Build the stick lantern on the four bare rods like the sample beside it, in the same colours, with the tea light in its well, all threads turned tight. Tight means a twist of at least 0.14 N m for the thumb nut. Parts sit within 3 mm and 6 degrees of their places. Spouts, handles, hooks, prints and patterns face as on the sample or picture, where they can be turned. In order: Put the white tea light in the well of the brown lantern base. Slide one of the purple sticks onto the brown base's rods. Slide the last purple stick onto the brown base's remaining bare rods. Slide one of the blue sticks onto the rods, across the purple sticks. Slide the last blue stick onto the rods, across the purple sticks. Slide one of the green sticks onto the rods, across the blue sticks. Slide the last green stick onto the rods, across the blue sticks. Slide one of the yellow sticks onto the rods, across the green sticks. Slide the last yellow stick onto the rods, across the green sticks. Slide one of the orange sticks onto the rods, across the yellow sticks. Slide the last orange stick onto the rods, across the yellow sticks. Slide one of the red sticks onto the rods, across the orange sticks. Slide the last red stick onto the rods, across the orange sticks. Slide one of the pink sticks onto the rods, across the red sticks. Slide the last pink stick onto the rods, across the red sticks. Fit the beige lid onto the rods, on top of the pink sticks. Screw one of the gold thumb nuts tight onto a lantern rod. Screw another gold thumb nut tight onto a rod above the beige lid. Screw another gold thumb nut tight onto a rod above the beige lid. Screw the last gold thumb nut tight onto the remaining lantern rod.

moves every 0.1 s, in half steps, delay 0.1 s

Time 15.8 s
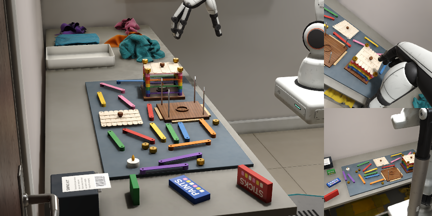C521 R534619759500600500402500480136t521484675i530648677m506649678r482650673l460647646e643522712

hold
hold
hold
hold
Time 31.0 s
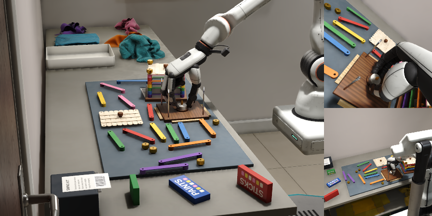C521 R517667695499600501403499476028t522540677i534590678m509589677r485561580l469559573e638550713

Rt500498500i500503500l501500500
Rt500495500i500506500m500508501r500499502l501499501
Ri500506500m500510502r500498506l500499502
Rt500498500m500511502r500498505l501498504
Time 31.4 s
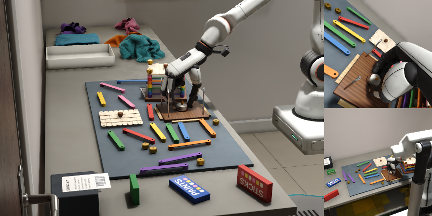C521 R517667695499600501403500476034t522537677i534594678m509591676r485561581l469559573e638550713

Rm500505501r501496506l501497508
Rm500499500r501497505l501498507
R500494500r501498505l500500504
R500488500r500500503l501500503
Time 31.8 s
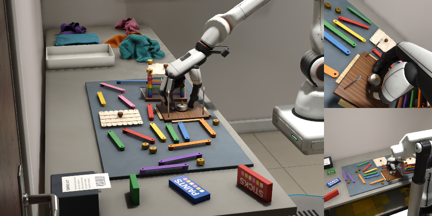C521 R517668695500600500403500476043t522535677i534598678m509600678r486556588l469556581e637550713

R501472498r500500503
R501456496r499501502
R499434484500506500500r500501502l500500501
R498416472498512499500
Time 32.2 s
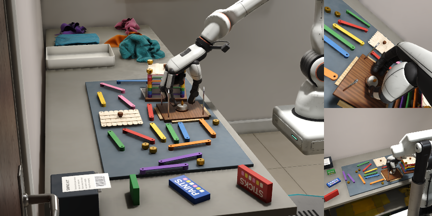C521 R517662694499600500403500476042t522535677i534598678m509598678r486556592l470556584e640550713

R499408457498518499500r500501501
R498416449500522500500
R496436440500524500500
R496460438501526498500
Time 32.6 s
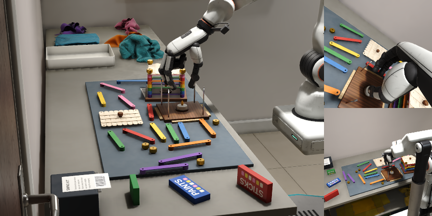C521 R517644686499600500401499489042t522535677i534598678m509598678r486557594l470556584e647551715

R495486432500528497500
R495502425498530499500
R495518415500534500500
R493528404500538500500
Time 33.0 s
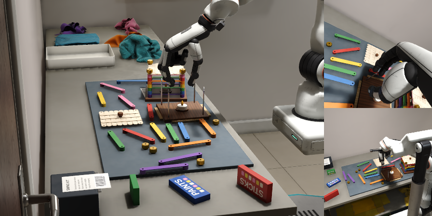C521 R516639671500600500401500510042t522535677i534598678m509598678r486557594l470556584e641550713

R493536394498542499500
R492540385498546499500
R492540385500548500500
R492540385498548499500
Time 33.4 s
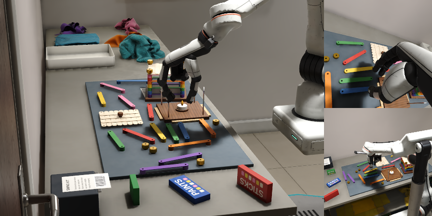C521 R514646648500600499409500541042t522535677i534598678m509598678r486557594l470556584e625553701

R492540388498546499500
R493538394498542499500
R493536401498540499500
R494532409498538499500
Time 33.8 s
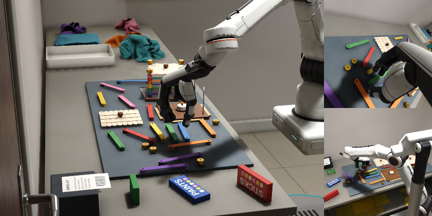C521 R512655624500600500429500570042t522535677i534598678m509598678r486557594l470556584e608565678

R494530416497534498500
R494528426497530498500
R495526439497524498500
R498524459498516499500
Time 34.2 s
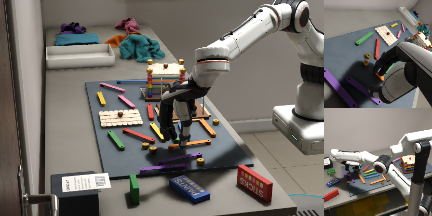C521 R510662605500600500450500587042t522535677i534598678m509598678r486557594l470556584e596585659

R498520479498508499500
R498508493
hold
R500496503498500499500
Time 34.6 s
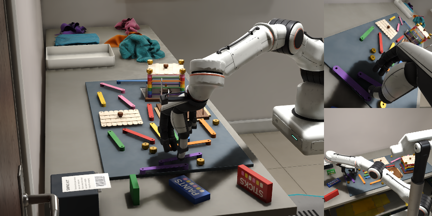C521 R510667598500600499458501591042t522535677i534598678m509598678r486557594l470556584e593597653

R500498503
hold
hold
hold
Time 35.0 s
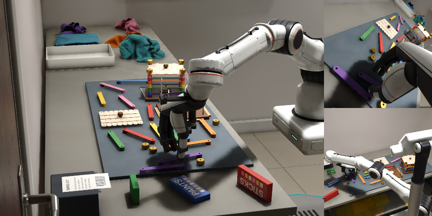C521 R510667598501600499458502591042t522535677i534598678m509598678r486557594l470556584e592597653

R502496504
hold
R502496504
hold
hold
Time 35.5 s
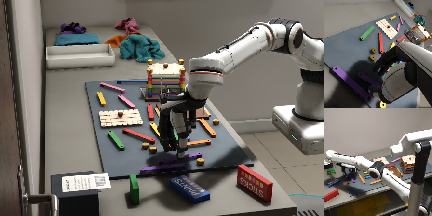C521 R510666599501600499458502591042t522535677i534598678m509598678r486557594l470556584e592597653

hold
R502502504t500505500i500494500m500495500
R502506504499500502500
R503512502t500505500i500494500m500494500
R502516501t500501500i500499500m500499500
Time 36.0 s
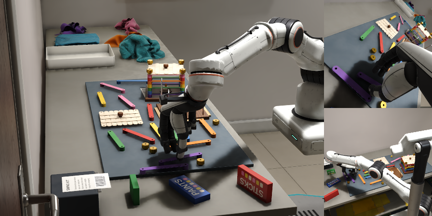C521 R510668599500600498458502591033t522539677i534593678m509594678r486557594l470556584e593596653

R500518503t500506499i499497499m500497499r500500498l501500499
R500518503t500501500i500499500m500499500r499500500l501500500
R503510502t500506499i500496499m500496499r500500499l500500499
R502502501t499499500i500501500m500500501r500500501l500500501
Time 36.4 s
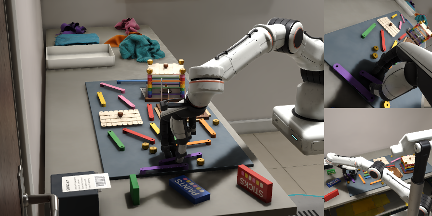C521 R510672599500600498458502591026t522543676i533590678m509591678r486557593l470556584e592596653

hold
hold
Rt500501501i500499501m500497500
Rt500504500i500497500m500495500
Ri500496500
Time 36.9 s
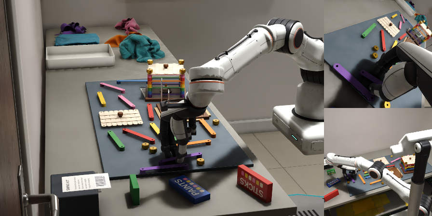C521 R510672599500600498458501591026t521542676i533590678m509590678r486557594l470556585e592596653

Rt500505500i501495500m500495500
Rt500504500m500495500
Rt500504500i500494500m500495500
Rt500499500i500493500m500499500
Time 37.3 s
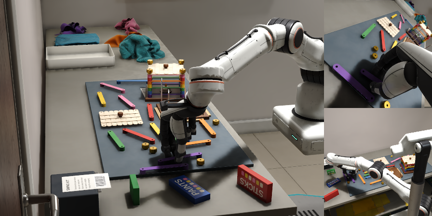C521 R510671599500600499458501591016t521548677i534587678m509583678r486557594l470556585e592596653

Rt500499500
Ri500491499
Ri499490499
Rt500502499i499495498m500499499
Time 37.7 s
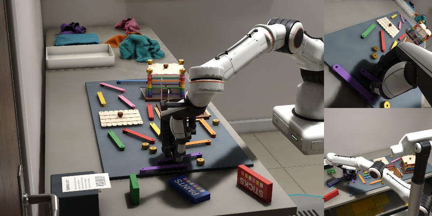C521 R510671599500600499458501591015t521546677i535583679m509583678r486557594l470556585e592596653

Rt501512497i498493497m500495498r500500498l500500498
Rt502522493i497490495m500491496r500500496l501500496
Rt503527491i497486495m499488495r500500496
R504502501r500500496l501501496
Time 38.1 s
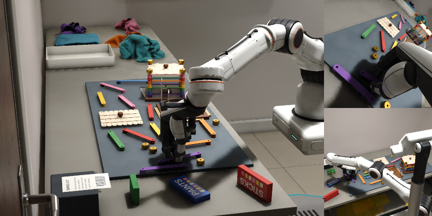C521 R509671599500600499458501591012t521548676i534581679m509582678r486557592l470556583e592596653

R504496501t503524492r500500496l501501496
R503490502r500500496
R502478504r500501496l500501497
R501468513500496500500r500501496l500501497
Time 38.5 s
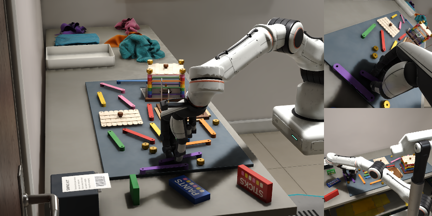C521 R510671599500600498458502591010t521549676i534580679m508581678r486557587l470557578e593596653

R499462529500488500500m500493497r500501496l500501497
R496450546500480500500t503519493i498492497m500492497r499501496l500501497
R495448568500474500500l500501497
R493454584499466502500t503520493r499502498l500501498
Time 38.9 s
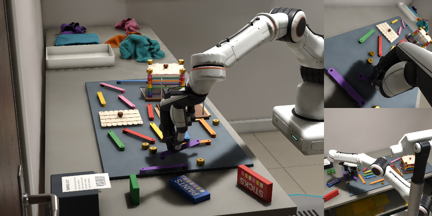C521 R509663604501600499450502587000t521555675i533573676m508576676r486558582l470558574e595587659

R493456594500462503500
R494456597502460501500
R492452603502456501500i499493498m499492497r500502499
R490448612502454501500
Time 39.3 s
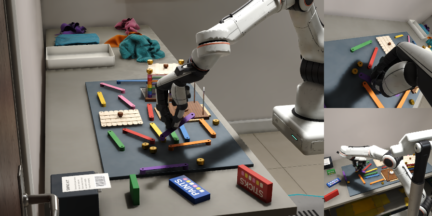C521 R508654623501600499428501570000t521556675i532571676m509576676r486559580l469559572e605566677

R491446617500452503500
R490448619500452503500m500491496
R492452616502452501500
R490460612502454501500
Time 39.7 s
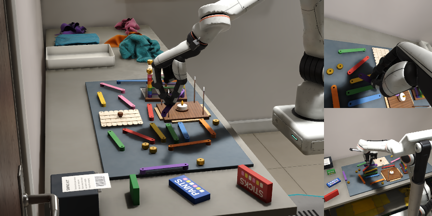C521 R505643647500600499408501540000t521556675i532570676m508576676r486561579l469559572e620554698

R491474605499458502500
R492488593499462502500
R494494582502466501500
R494496572502470501500
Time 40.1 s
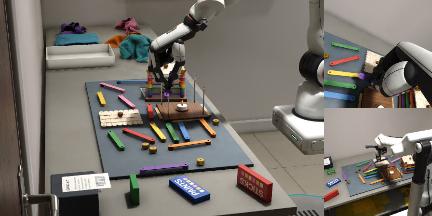C521 R504638669500600499400501507000t522556675i532570676m509576676r486561579l469559572e631551710

R494498565502474501500
R495500558500476500500
R496500546500480500500
R498500533502488501500
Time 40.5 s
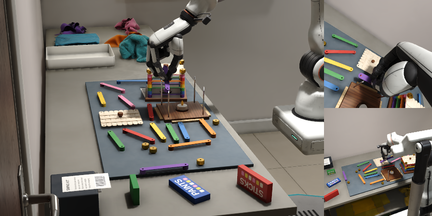C521 R502638684500600500401500487000t522556675i532570676m509576676r486561579l469559572e634551712

R501500518502494501500t502520492
hold
R500498503
hold
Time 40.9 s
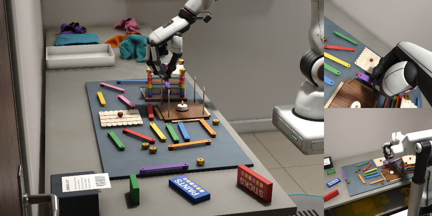C521 R502638688500600500402500480000t522556675i532570676m509576676r486561579l469559572e634551713

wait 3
R503500500
R503502500
hold
hold
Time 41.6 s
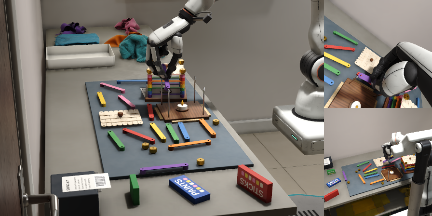C521 R502638688500600500402500481000t522556675i532570676m509576676r486561579l469559572e634551713

hold
R500496500
R500492500
R500488500
R503484500498498499500
R507484490
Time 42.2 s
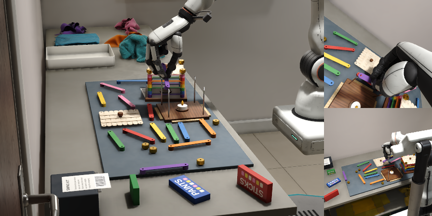C521 R502637688500600500402500481000t522556675i532570676m509576676r486561579l469559572e634551713

R513486482498498499500
R521492468498498496500
R529498457498498493500
R534510446496498492500
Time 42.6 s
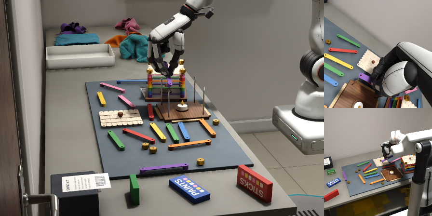C521 R504634684501600499402501479000t522556675i532570676m509576676r486561579l469559572e636551713

R539520439495496494500
R542526436495496494500
R543526437494496491500
R542526436494496491500
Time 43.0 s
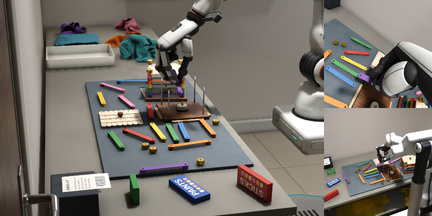C521 R512638671506600496403505477000t522556675i532570676m509576676r486561579l469559572e637550712

R542528436493496492500
R542528436493496492500
R540526438493498492500
R542528436494498491500
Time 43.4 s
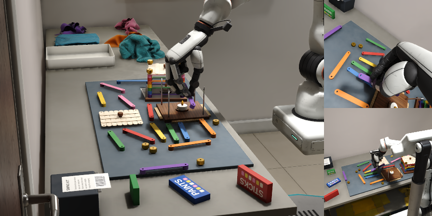C521 R521644656512599493404510474000t522556675i532570676m509576676r486561579l469559572e637550712

R542526436494496491500
R542528439493496492500
R542528439493496492500
R540526438493496492500
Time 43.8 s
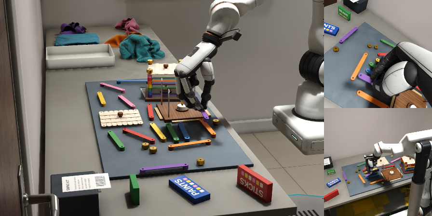C521 R531651642518598490405515471000t522556675i532570676m509576676r486561579l469559572e635551710

R540526435493496492500
R542528436493498492500
R542526439493498492500
R540528442493496492500
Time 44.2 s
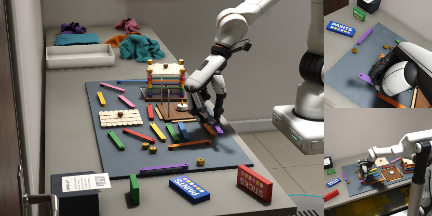C521 R539657628524596487407519468000t522556675i532570676m509576676r486561579l469559572e632551707

R533530448494496495500
R526528457495498496500
R521524471495500496500
R512518484
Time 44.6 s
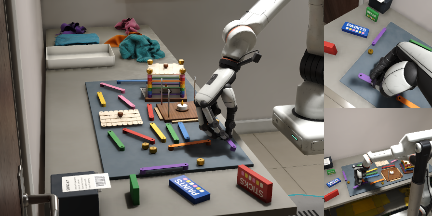C521 R547663616528595485409521465000t522556675i532570676m509576676r486561579l469559572e629552703

R508514493
R501504498498500499500
hold
R500498503
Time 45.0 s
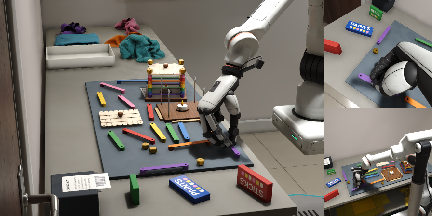C521 R549667613529594483409522465000t522556675i532570676m509576676r486561579l469559572e628552701

hold
hold
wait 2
R499496504
hold
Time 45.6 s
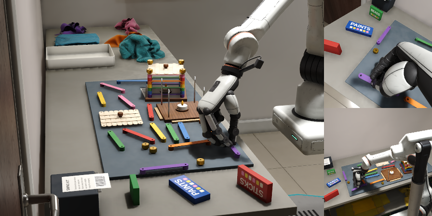C521 R549667613530594483409522465000t522556675i532570676m509576676r486561579l469559572e628552701

hold
hold
R499504502
R499508502
R502508501
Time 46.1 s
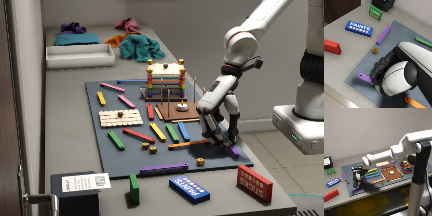C521 R548667613529594483409522465000t522556675i532570676m509576676r486561579l469559572e627552701

R502506501
hold
R500500503
hold
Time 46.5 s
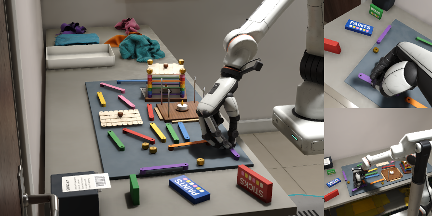C521 R549668613530594483409522465000t522556675i532570676m509576676r486561579l469559572e627553701

hold
Rm499492496
Rt501512495i500501499m500497498r500499502l501499502
Rt500498499i501511501m500507500r500498505l501498504
Rt500488502i501516502m500514502r500497511l501497510
Rt499484503i501514502m500514502r500498507l501498506
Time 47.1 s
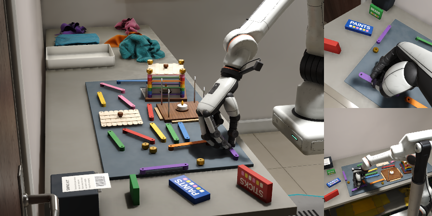C521 R549668613530594483409522465000t522556674i533576676m509580676r486559583l469558575e627553701

Rt500487502i500512501l500499503
Rt500495500m500503500r500500503l500500502
Ri500504500
R502498501500500503500r500500503
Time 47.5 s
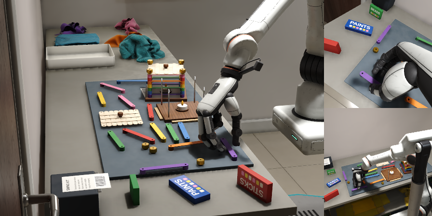C521 R549668613529594483409522465028t521542677i533591678m509591678r486557590l469556581e627553701

R508496493506500509500r500500503l501500502
R513492485510500517500
R516490482513500519500l501500502
R515492483511500518500
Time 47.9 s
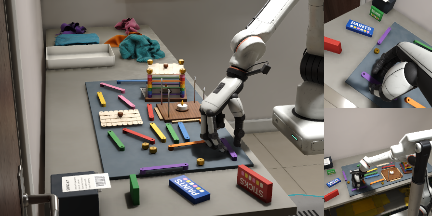C521 R550668611522597488407516466028t521542676i534591678m509591678r486558594l470556584e628552701

R512494484510500517500
R512494484510500517500
R513492482511500518500
R513492482511502518500
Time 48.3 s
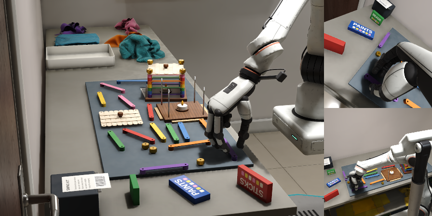C521 R552667607509600496406507467028t521542676i534591678m509591678r486558594l470556585e630552700

R508494489508502513500
R504498498
hold
R500500503
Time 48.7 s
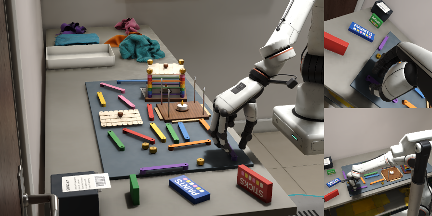C521 R553666605501600501405501468028t521542676i534591678m509591678r486558594l470556585e631552698

hold
R499496502500508500500
R496494502498516499500
R497498500498518499500
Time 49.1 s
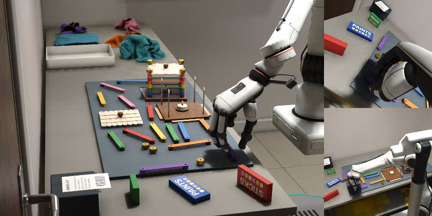C521 R552666605501600500404501472028t521542676i534591678m509591678r486558594l470556585e631552697

R496502502500516500500
R499502502502510501500
hold
hold
